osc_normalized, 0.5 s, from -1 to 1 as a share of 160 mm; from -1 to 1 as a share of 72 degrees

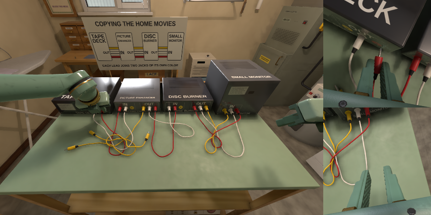R 427 -378 174, 45 -1 -89, 0 -100 1, 22. L 596 276 69, 42 12 -90, 26 -97 -1, 12. Base. Head 0 41. Camera 178 0 453, 75 0 -66, 0 -100 0

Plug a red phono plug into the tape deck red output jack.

[0.000, 0.000, 0.000, 0.000, 0.000, 0.000, 0.59, -0.016, 0.102, -0.120, 0.000, -0.008, -0.179, 1.00, 0.000, 0.000, 0.000, 0.000, 0.000]
